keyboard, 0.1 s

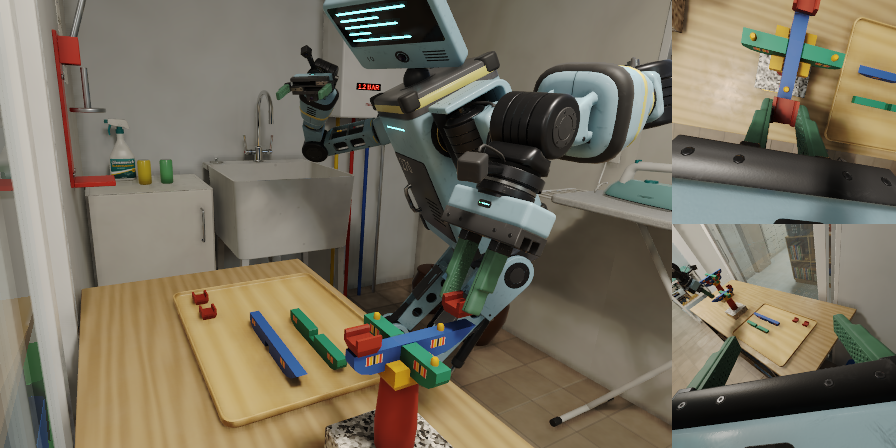R -96 -14 1232, -28 33 -90, -95 4 31, 110. L 152 209 464, -32 93 -17, -47 0 88, 27. Base. Camera 1179, 1 27 96, 100 -4 0

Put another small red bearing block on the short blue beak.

L> a2 s1 x27
